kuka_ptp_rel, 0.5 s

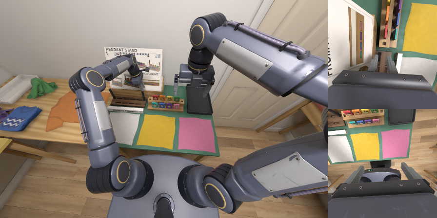R joints -30 14 9 86 -18 93 40, 370 -75 421, 0 0 -100, 0 -100 0, 110. L joints 9 53 14 56 -19 72 -85, 626 215 178, 0 -22 -98, -100 0 0, 25. Torso joints 556. Base. Head 5 55. Camera 45 7 759, 57 5 -82, 9 -100 0

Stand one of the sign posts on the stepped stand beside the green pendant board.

L: PTP_REL {A1 2.46, A2 3.48, A3 0.21, A4 -2.90, A5 0.62, A6 -0.97, A7 -3.06}
